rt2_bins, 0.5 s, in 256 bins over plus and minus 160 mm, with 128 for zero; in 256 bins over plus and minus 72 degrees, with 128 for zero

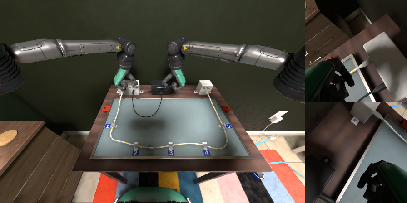R 600 -85 82, 4 48 -87, -2 -87 -49, 20, tips 16 22 107, 17 71 107, 7 44 72, -10 40 64, -22 40 58. L 602 122 80, 4 -39 -92, 7 -92 39, 20, tips 17 -23 106, 17 -72 107, 7 -44 73, -10 -41 62, -22 -39 58. Base. Head 0 35. Camera 171 0 429, 69 0 -72, 0 -100 0

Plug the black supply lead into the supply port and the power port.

0 92 91 169 133 129 125 200 128 128 128 128 128 128 128 128 128 128 128 128 128 127 129 90 139 170 118 128 129 201 128 128 128 128 128 128 128 128 128 128 128 129 128 129 129 128 128 128 128 128
